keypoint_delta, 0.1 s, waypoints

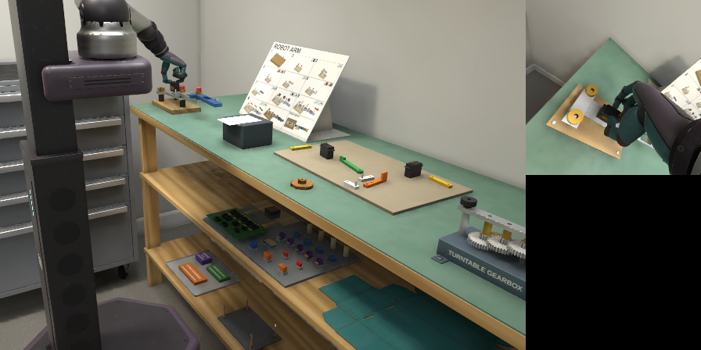R -328 360 1889, 0 100 -1, 82 1 57, 7, tips 18 31 107, 19 61 108, 7 45 62, -10 43 56, -22 42 51. Base. Camera 1301, 1 36 93, 100 -4 0

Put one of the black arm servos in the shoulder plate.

R502506501505500503493501494t500506497i500492496m500499501r500500500l500500500 B500500500
